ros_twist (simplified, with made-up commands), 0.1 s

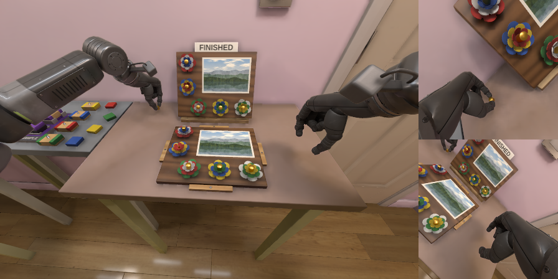R 493 -201 938, 0 0 -100, 97 24 0, 25, tips 15 19 124, 15 75 126, 6 43 74, -10 40 66, -21 39 60. L 729 229 882, 3 -1 -100, -97 26 -3, 1, tips 15 -35 124, 16 -58 125, 7 -44 67, -9 -40 59, -21 -40 54. Base. Head 3 26. Camera 239 4 1170, 73 5 -68, 5 -100 -2

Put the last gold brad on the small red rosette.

right_twist: {linear: {x: 0.000, y: 0.000, z: 0.000}, angular: {x: 0.00, y: 0.00, z: 0.00}}
right_gripper: {position: 0.025}
right_thumb: {thumb_x: 0.000, thumb_y: 0.000, thumb_z: 0.000}
right_index: {index_x: 0.000, index_y: 0.000, index_z: 0.000}
right_middle: {middle_x: 0.000, middle_y: 0.000, middle_z: 0.000}
right_ring: {ring_x: 0.000, ring_y: 0.000, ring_z: 0.000}
right_little: {little_x: 0.000, little_y: 0.000, little_z: 0.000}
left_twist: {linear: {x: -0.148, y: -0.088, z: 0.042}, angular: {x: 0.00, y: 0.00, z: -0.19}}
left_gripper: {position: 0.000}
left_thumb: {thumb_x: 0.000, thumb_y: 0.000, thumb_z: 0.000}
left_index: {index_x: 0.000, index_y: 0.000, index_z: 0.000}
left_middle: {middle_x: 0.000, middle_y: 0.000, middle_z: 0.000}
left_ring: {ring_x: 0.000, ring_y: 0.000, ring_z: 0.000}
left_little: {little_x: 0.000, little_y: 0.000, little_z: 0.000}
cmd_vel: {linear: {x: 0.000, y: 0.000}, angular: {z: 0.00}}
head: {pan: 0.00, tilt: 0.00}
